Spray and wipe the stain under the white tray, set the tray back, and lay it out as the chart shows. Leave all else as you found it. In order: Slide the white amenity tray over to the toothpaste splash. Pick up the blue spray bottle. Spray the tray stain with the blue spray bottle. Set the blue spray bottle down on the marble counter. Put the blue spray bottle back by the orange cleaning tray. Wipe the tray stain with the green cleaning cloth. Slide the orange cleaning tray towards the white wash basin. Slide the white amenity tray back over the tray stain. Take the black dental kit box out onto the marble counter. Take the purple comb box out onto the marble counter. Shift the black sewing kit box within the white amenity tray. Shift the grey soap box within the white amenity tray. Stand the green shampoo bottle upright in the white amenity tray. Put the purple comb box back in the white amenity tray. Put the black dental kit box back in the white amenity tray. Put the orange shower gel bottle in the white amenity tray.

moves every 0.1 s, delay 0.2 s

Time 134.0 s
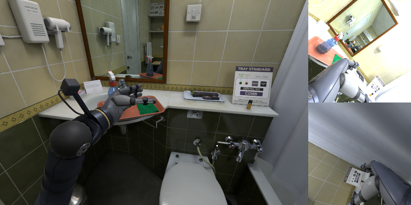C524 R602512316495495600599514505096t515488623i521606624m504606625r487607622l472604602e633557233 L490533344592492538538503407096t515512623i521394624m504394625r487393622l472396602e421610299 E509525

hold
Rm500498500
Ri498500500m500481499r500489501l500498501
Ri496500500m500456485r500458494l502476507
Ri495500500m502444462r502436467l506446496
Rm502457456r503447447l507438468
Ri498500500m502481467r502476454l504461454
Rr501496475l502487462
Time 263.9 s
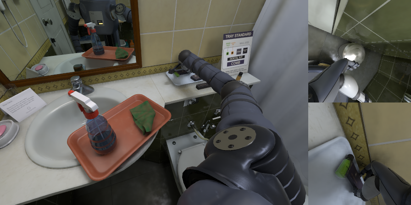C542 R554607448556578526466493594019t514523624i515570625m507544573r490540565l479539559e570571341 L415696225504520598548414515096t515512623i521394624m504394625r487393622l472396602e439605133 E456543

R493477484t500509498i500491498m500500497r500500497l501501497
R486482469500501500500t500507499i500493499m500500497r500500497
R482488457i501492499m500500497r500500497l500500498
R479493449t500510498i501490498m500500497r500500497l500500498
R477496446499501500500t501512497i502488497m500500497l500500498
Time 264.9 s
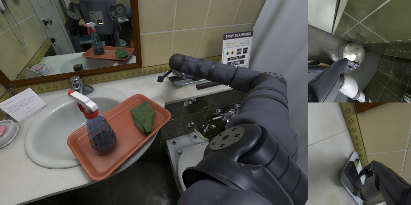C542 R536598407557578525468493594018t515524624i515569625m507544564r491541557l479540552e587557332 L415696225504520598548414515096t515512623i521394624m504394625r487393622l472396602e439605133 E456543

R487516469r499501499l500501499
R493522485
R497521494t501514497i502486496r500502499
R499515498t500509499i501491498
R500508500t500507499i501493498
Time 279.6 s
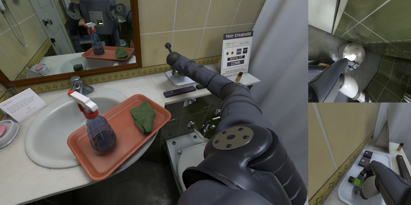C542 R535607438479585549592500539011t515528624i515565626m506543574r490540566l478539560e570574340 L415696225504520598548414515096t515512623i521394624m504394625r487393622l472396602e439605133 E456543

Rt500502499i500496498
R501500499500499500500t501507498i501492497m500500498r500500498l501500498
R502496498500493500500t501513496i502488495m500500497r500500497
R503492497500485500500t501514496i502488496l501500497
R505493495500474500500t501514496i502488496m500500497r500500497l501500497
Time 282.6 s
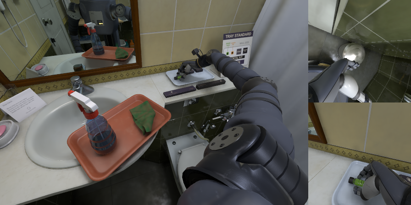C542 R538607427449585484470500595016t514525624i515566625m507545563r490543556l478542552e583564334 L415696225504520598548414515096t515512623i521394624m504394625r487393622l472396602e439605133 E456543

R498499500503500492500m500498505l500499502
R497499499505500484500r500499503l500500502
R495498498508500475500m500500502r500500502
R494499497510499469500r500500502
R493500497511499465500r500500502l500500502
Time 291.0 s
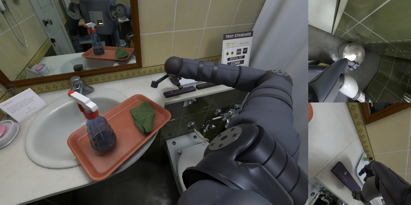C542 R530599393552584514470502595031t515515624i515578626m506544574r490540566l479539560e588556332 L415696225504520598548414515096t515512623i521394624m504394625r487393622l472396602e439605133 E456543

R508516502500499500500
R506516502501499500500t500505500i500495500
R503514502t500506500i500494500
R501512501i500493500
R501508500t500505500i500493500
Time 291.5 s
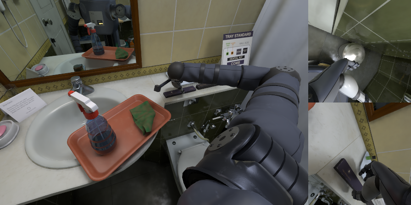C542 R533606394551585516468502595028t515517624i515576626m506544574r490540566l479539560e590552330 L415696225504520598548414515096t515512623i521394624m504394625r487393622l472396602e439605133 E456543

Rt500504500i500493500
Rt500504500i500493500
Rt501502500i501494499
R500499499499500500500t501509498i502488497m500500498r500500498l500501498
R500490499t502516496i503482494m500500497r500500497l500500497
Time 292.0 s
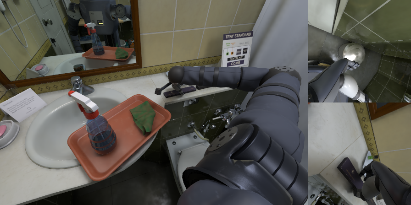C542 R534608394551585516468501595020t515522625i514570626m507544574r490540566l479539560e590552330 L415696225504520598548414515096t515512623i521394624m504394625r487393622l472396602e439605133 E456543

R502481502i502485495m500500497l501500497
R508478511t500510498i501491498m500500497r500500497l501500497
R516480520t500508499i501494499m500500497r500500497
R525486531i501493499m500500497l500500498
R531492538m500500497r500500497l500500498
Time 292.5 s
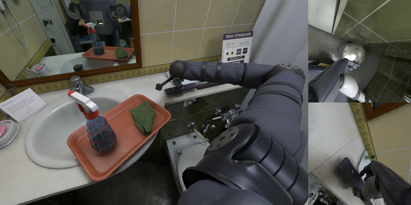C542 R536601397551585516468502595019t515522624i515568625m507544570r490540562l479539556e591548329 L415696225504520598548414515096t515512623i521394624m504394625r487393622l472396602e439605133 E456543

R533497541500501500500t500508498i501491498m500500497l500500498
R533501541t501510498i502489497m500500497r500501497l500501498
R530505538t501512497i502487496m500500497l500501498
R526508533500500500500t501514497i502486496m500500497r500501498
R516514520t501516496i502485496m500501498r500501498l500501499
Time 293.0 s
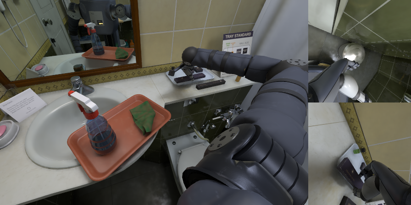C542 R553598417551585514469503595019t515522624i515568625m507544566r490541558l479540553e591548329 L415696225504520598548414515096t515512623i521394624m504394625r487393622l472396602e439605133 E456543

R506519508t501518496i502484496l500501499
R501519501m500501499r499501499
R500514500t501512497i501488497r499501499l500501499
R499507500t501507499i501493498
Ri501492498
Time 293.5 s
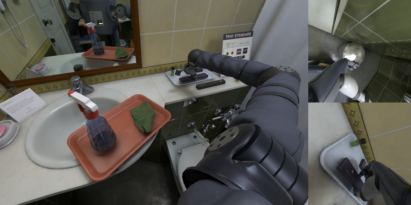C542 R559607424551585514469503595018t515523624i515568625m507545563r490542556l478541551e590553330 L415696225504520598548414515096t515512623i521394624m504394625r487393622l472396602e439605133 E456543

R500501499
Rm500500501l501500501
Rt502505499i501494499l500500501
Rt500502500i500498500m500500501l500500501
R500500501t500499500i500501500m500500499l500500499
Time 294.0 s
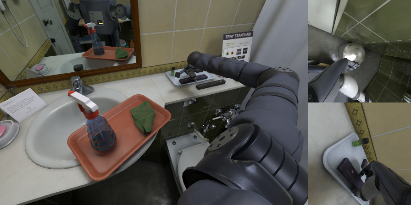C542 R559607424551585514469503595019t514523624i515569625m507545563r490543556l478542551e589553330 L415696225504520598548414515096t515512623i521394624m504394625r487393622l472396602e439605133 E456543

R499499502t500498500i500502500m500500499l500500499
R499497502t500496500i500503500
R500487501t500495500i500504500
R503478498t500499500i500502500m500499503r500499502l500500501
R512477488t500502500m500499506r500499504l501498505
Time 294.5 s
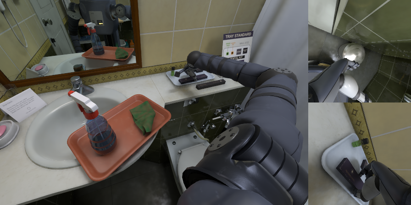C542 R559605425551585514469503595025t514519624i515572626m507545563r489543556l477542551e589553330 L415696225504520598548414515096t515512623i521394624m504394625r487393622l472396602e439605133 E456543

R522482477t501503500i500499500r501497505l501499503e515443480
R529488469m500500506r500499506l501499504e514437473
R532495466500501500500m499500506r500500504
R526499472r500500504l501498504
R517501482
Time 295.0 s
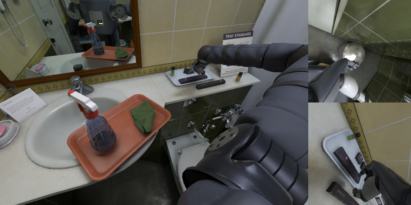C542 R571597413551584515469502595023t515521624i515573626m507544571r490540563l478540555e595527320 L415696225504520598548414515096t515512623i521394624m504394625r487393622l472396602e439605133 E456543

R509502491m500500502r500500502l501499503
R505501496r500500502
Rr500500501
Rl500500501
hold
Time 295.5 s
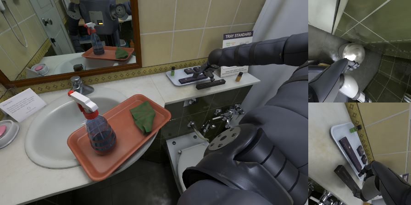C542 R576597407551585514470502595022t515521624i515573626m506543574r490540566l479539559e596521315 L415696225504520598548414515096t515512623i521394624m504394625r487393622l472396602e439605133 E456543

hold
R503507501
R506513502501500500500
R507516502
R505516502t500504500i500495500
R502515501i500494500
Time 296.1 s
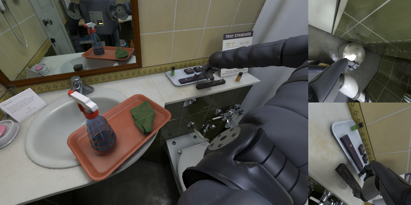C542 R578602408551585515470502595022t515521624i515573626m506543574r490540566l479539560e597523316 L415696225504520598548414515096t515512623i521394624m504394625r487393622l472396602e439605133 E456543

R501512500t500504500i500494500
R501507500t500504500i500493500
Rt500504500i500494500
Rt500504500i501493499
Rt500500499i500497499
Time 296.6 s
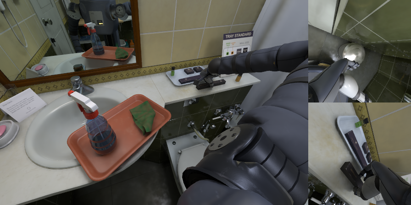C542 R579607408551585515470502595013t515526624i515565626m506544574r490540566l479539560e597525317 L415696225504520598548414515096t515512623i521394624m504394625r487393622l472396602e439605133 E456543

R500498500t500506498i501491497m500500499r500500499l500500499
R499488500t501513497i502486496m500500497r500500497l501500497
R497477502t502518495i503483494
R486476512m500500497r500500497
R474481525t502518495m500500497r500500497l501500497
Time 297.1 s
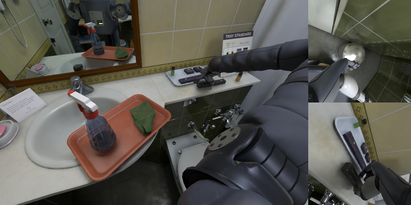C542 R578602408551585515470501595011t515527624i516561625m506544572r490540564l479539557e596523316 L415696225504520598548414515096t515512623i521394624m504394625r487393622l472396602e439605133 E456543

R464490535m500500497
R460496539m500500497r500500497
R462501537500500501500m500500497r500500497l500500498
R465504534e462583530
R472511525i502484495m500500497r500501497l500501498e462555523
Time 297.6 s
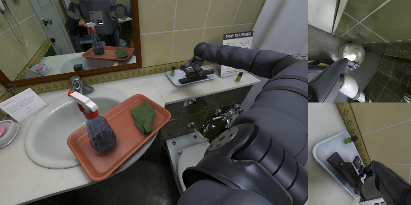C542 R560597426550585514470502595010t515527624i516561625m506544568r490540560l480539554e590552330 L415696225504520598548414515096t515512623i521394624m504394625r487393622l472396602e439605133 E456543

R481518515e476526512
R492519506501500499500m500500497l500501499
R498516502
R500510501m500501498r499501499l500501499
R500504500
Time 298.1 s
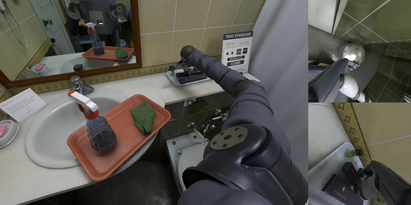C542 R552606434550585514470502595010t515528624i515562626m506544564r490541557l479540552e578569337 L415696225504520598548414515096t515512623i521394624m504394625r487393622l472396602e439605133 E456543

hold
Rr500502499l500501499
Rt502515496i503485495r500501499l500501500
R499499501t501507499i501493498
Rt500499500i500501500r500499501l500499501
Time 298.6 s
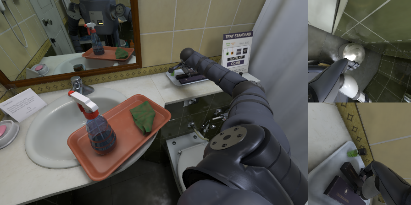C542 R552607434551585514470502595011t515528624i515562626m506545563r490542556l478542551e578569336 L415696225504520598548414515096t515512623i521394624m504394625r487393622l472396602e439605133 E456543

R499499501t500498500i499502500
R500498502t500497500i500503500
R500490502t500497500i500503500
R501480500501501500500t500499500i500504500m500500502r500499502l501500501
R510476497505508504500t500499500i500505500m500498504r500500503l501499504
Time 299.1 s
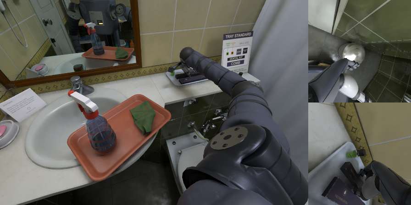C542 R552605434551585514470502595016t515524624i515565626m506545563r490541557l478541552e577569337 L415696225504520598548414515096t515512623i521394624m504394625r487393622l472396602e439605133 E456543

R523479494510517509500t500501500m500497505r500499503l501499503
R535484491515525512500m500500505
R540486490518531514500m500500506r500501504l501498503
R541487489520533516500m500501506r500500504
R542488488520533517500m500499503e515445486
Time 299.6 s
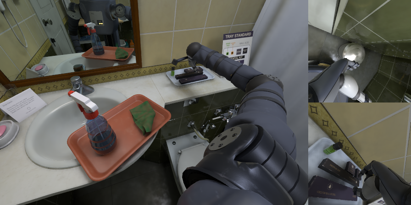C542 R565595431542589517506479597017t515524624i515570626m507544570r490540561l479539555e588556331 L415696225504520598548414515096t515512623i521394624m504394625r487393622l472396602e438605133 E456543

R542489488520534517500t500499500m500500502r500500502l500500501e508459488
R543491488520535517500r500500502l500501501e504475492
R543494488520534516500e504486493
R543494488520534516500l500501501e504492494
R542496488520534516500
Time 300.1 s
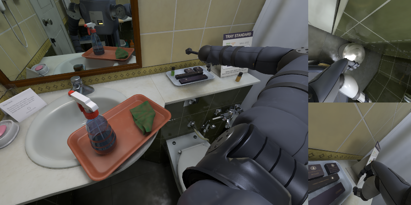C542 R588589425529591531569458560018t515524624i515570626m507543574r490541565l479538558e593535325 L415696225504520598548414515096t515512623i521394624m504394625r487393622l472396602e439605133 E456543

R542498488520534516500l500500501
R541500488520534517500l500500501
R541500488520534516500
R539500488519532515500
R536500489517530514500
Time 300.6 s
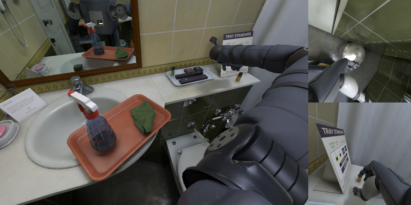C542 R610588418527583548596475490018t515524624i515570626m507543574r490541566l479539560e595535323 L415696225504520598548414515096t515512623i521394624m504394625r487393622l472396602e438605133 E456543

R528500492513524511500
R518501495509516508500
R510500497505509504500
R506499498503504502500
R502499499501502501500
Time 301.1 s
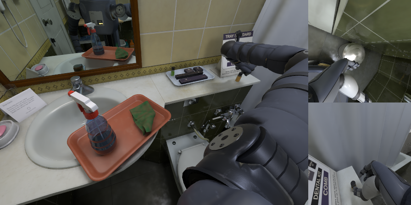C542 R624588415532577555587498451018t515524624i515570626m507543574r490541566l479539560e595537323 L415696225504520598548414515096t515512623i521394624m504394625r487393622l472396602e438605133 E456543

hold
hold
hold
R501508504
R503515508
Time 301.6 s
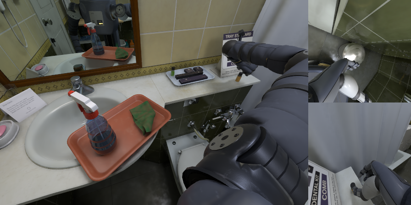C542 R625588414533577555586500449018t515524624i515570626m507543574r490541566l479539560e595537323 L415696225504520598548414515096t515512623i521394624m504394625r487393622l472396602e439605133 E456543

R503518510500499500500
R503516509t500504500i500494499
R503513507
R503511506t500504500i500494500
R502507503t500504500i500496500
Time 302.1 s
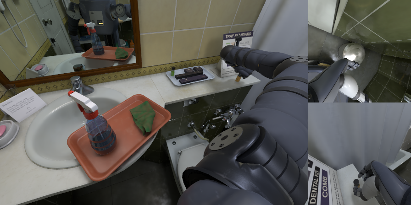C542 R626596419532577555587500450013t515526624i515566625m507543574r490541566l479539560e593544327 L415696225504520598548414515096t515512623i521394624m504394625r487393622l472396602e439605133 E456543

Ri500496500
Rt500503500i500495500
R500499500t499504500i500495500
Rt500501500i500499500
Rt501505499i501495498m500500499r500500499l500500499
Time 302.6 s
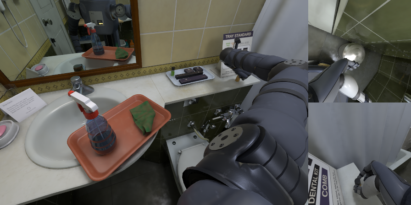C542 R627598420532577555587500450008t515530624i515561626m507543574r490541566l479539560e592546328 L415696225504520598548414515096t515512623i521394624m504394625r487393622l472396602e439605133 E456543

R500498500t501509497i501491496m500500497r500500497l501500497
R498488500501499500500t501511496i502490496
R494479501501497500500t501512497i502490497m500500497r500500497
R481479504500489500500m500500497r500500497l501500497
R465485508500479500500m500500497
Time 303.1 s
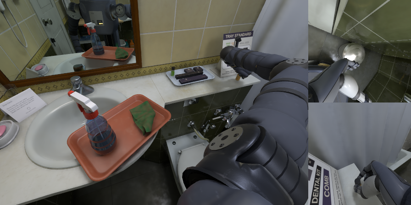C542 R626593420531576557588500452006t515531624i516560625m507543571r490540563l479539557e593544326 L415696225504520598548414515096t515512623i521394624m504394625r487393622l472396602e438605133 E456543

R454490510500473500500t501510497i501489496m500500497r500500497
R450493511500470500500m500500497r500500497l500500498
R448493513500469500500
R448494513500468500500i502490497m500500497r500501497l500501498
R448495514500468501500
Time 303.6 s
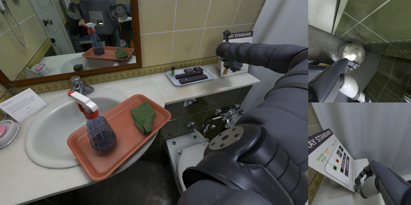C542 R601587427501576565600499499006t515531624i516560625m507544567r491540559l479539553e596533321 L415696225504520598548414515096t515512623i521394624m504394625r487393622l472396602e439605133 E456543

R448497514500468501500
R447501515500468501500t502511497m500501498r499501499l500501499
R447503515500469500500
R448504516501469500500
R448506516501468501500i501489497r500501499l500501499
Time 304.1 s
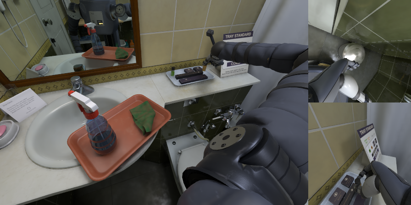C542 R571587434465577553584500555006t515531624i516560625m507544563r490542557l479541552e596535321 L415696225504520598548414515096t515512623i521394624m504394625r487393622l472396602e439605133 E456543

R448506516500469501500
R452507515500472501500
R465512511501480501500
R480517507501488500500
R492516503
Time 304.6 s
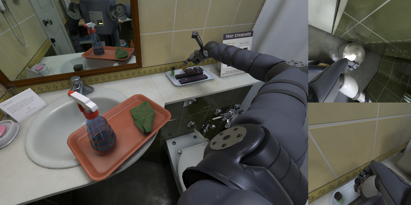C542 R545591441442576529545501589006t516531624i515560625m507545563r490542556l478542551e590550329 L415696225504520598548414515096t515512623i521394624m504394625r487393622l472396602e439605133 E456543

R499513500
R501508499
hold
hold
R500500500
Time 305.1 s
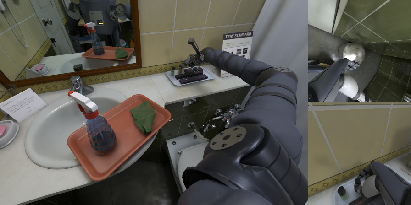C542 R543597442441576527542500591006t516531624i515560625m507545563r490542556l478542551e589553331 L415696225504520598548414515096t515512623i521394624m504394625r487393622l472396602e439605133 E456543

Rt501508498i501492497
Rt500503499i500497499
Rt500499500i500501500
Rt500498500i500502500
Rt500497500i500503500
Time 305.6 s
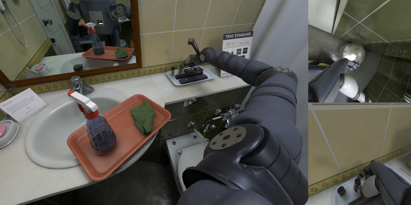C542 R543597442441576527542500591007t515531624i515561625m507545563r490542556l478542551e589553331 L415696225504520598548414515096t515512623i521394624m504394625r487393622l472396602e439605133 E456543

Rt500496500i499504500
Rt500495500i499506500m500501503r500500503l500499503
Rt500497500i500505500m500499504r500499504
Rm499499508r500498507l501498506
Rm499500505r500500504l500499503
